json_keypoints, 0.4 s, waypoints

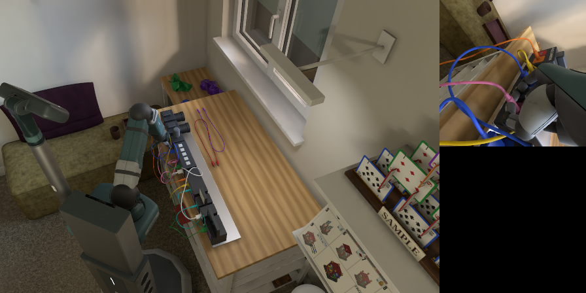R 627 127 826, 19 -34 -92, 73 68 -10, 0, tips 19 38 106, 19 56 109, 7 45 62. Base. Camera -525 -606 2351, 62 23 -75, 38 -92 4
{"arm": {"points": [604.9, 167.0, 936.5, 620.1, 119.9, 826.8, 634.7, 133.4, 824.8], "thumb": [19.2, 37.6, 105.6], "index": [18.9, 56.5, 108.6], "middle": [6.8, 45.4, 62.2]}, "base": [0.0, 0.0, 0.000]}

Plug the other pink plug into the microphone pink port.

{"arm": {"points": [604.4, 166.8, 936.2, 619.8, 119.6, 826.5, 634.8, 133.6, 824.5], "thumb": [21.1, 59.3, 90.4], "index": [23.5, 34.9, 92.4], "middle": [6.8, 44.4, 62.9]}, "base": [0.1, 0.0, -0.001]}
